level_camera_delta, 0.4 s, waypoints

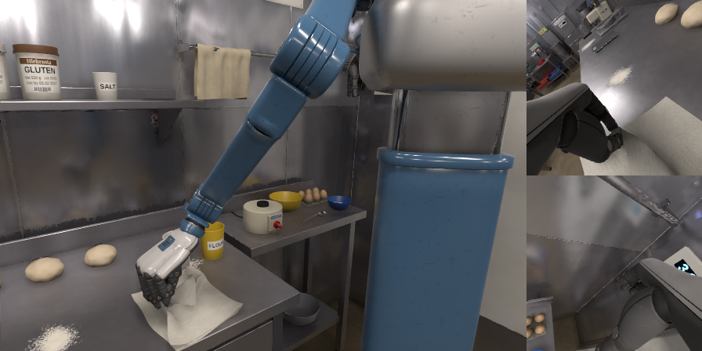R 452 -9 1690, 0 100 0, 13 0 99, 136, tips 21 -15 175, 30 148 177, 6 149 178, -18 150 173, -40 147 146. L -253 517 726, -1 100 0, 79 1 61, 0, tips 21 -59 175, 24 -75 177, 9 -65 89, -14 -61 80, -31 -59 72. Camera 1446, 0 24 97, 100 -1 0

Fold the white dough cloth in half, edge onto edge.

R501500500500500500500 L478516488500500500500t503477491i504525489m500500501r500500500l501501501
